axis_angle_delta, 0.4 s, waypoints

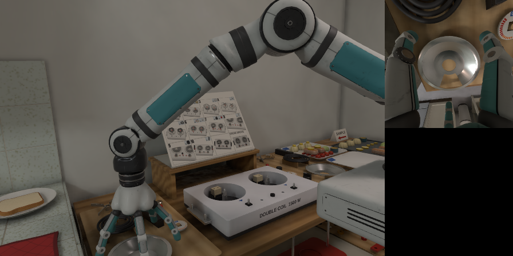R 431 518 69, 0 0 -100, -89 -45 0, 158, tips 0 -96 143, 91 -29 144, 56 77 144, -56 78 144, -91 -30 144. Base. Camera -144 675 446, 86 -49 -18, -50 -86 -5

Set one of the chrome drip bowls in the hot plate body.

position: -0.1 0.0 -3.2; rotation: -0.11 0.11 -0.99 0.5; thumb: 0.0 0.2 0.1; index: -0.2 0.0 0.1; middle: -0.1 -0.1 0.1; ring: 0.1 -0.2 0.1; little: 0.1 0.0 0.1
base: 0.0 0.0 0.0
